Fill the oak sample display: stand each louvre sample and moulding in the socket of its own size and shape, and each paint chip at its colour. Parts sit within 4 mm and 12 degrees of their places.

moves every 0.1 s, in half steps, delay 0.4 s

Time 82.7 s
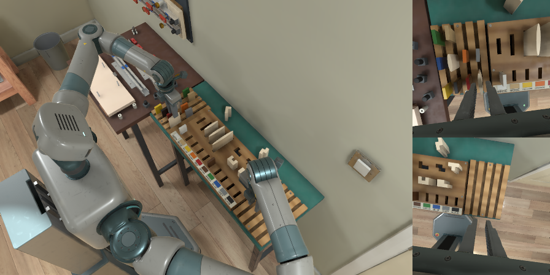C557 R531760344500600501559501419021e539707258 L449784468500600500563499423024e375709510

R517500437
R514502447
R511506459
R508510469
R505510480
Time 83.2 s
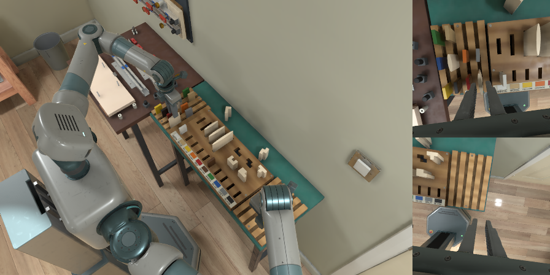C557 R537759326500600501559501419021e528708242 L449784468500600500563500423024e375709510

R501508489
hold
hold
hold
hold
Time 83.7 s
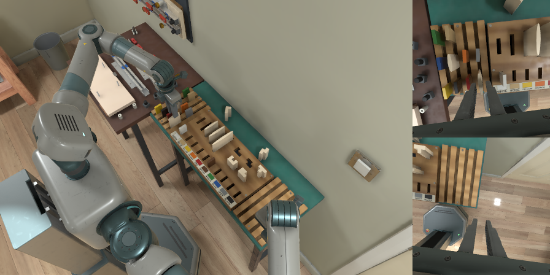C557 R539761319500600500559500419021e524709236 L449784468500600500563500423024e375709510

hold
R497498501 L497498501
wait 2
R497498501 L495514502502498501500
L495528502
L495542502499498502500
L497546501
L497542501
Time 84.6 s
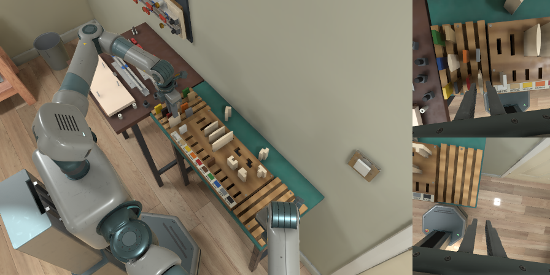C557 R539762318500600500559500419021e524709236 L449785468500600500563500423024e375709510

L498532499
L498518499
hold
hold
hold
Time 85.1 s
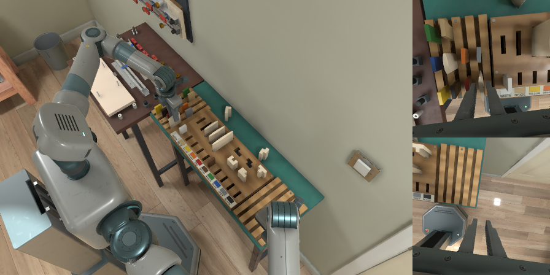C557 R539762319500600500559500419021e524709236 L449794468499600499564500423024e376714510

L498498499500500500476
hold
hold
hold
L497496501
L497488501
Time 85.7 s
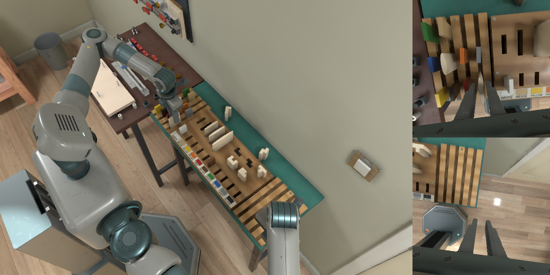C557 R539762319500600500559500419021e524709236 L449795468499600500564500423010e376714510

L498472499
L504446497
L512422497
L533406491500502500500
L553404487e556448494
L577418482500504500500e584450487
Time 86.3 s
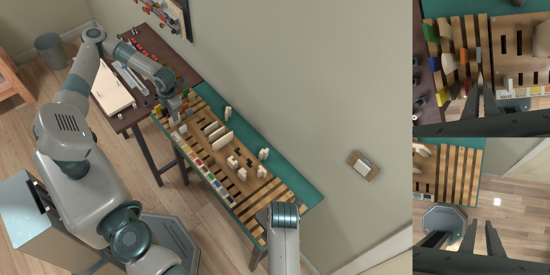C557 R539762319500600500559500419021e524709236 L449792468499600500564500423010e376713510

L592440479500504500500
L597466478501506498500
L597486478501506498500
R496498500 L587504480501506498500
L577518482
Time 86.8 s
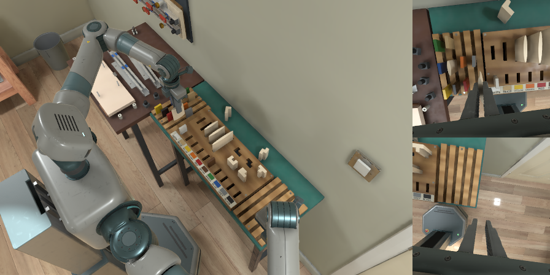C557 R539762319500600500559500419021e524709236 L459774466499600500563500422010e388703509

L561530487
L547540489501502498500
L529544494
L518542495
L510536498
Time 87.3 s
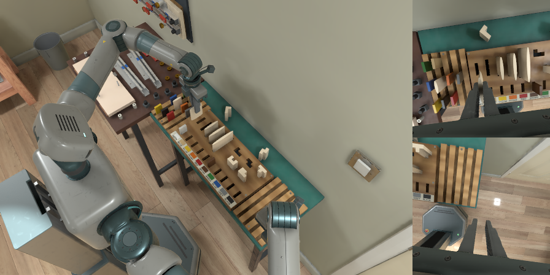C557 R539762318500600500559500419021e524709236 L479773462499600500560500420010e407703504

L504530497
L500520500
L497514501
hold
L497502501
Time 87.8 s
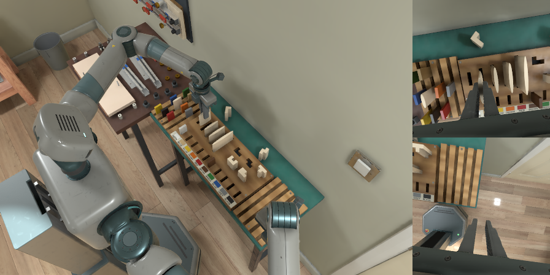C557 R539762318500600500559500419021e524709236 L485782461499600500559500420010e412708502

hold
hold
L497500501
L497506501
L496510500
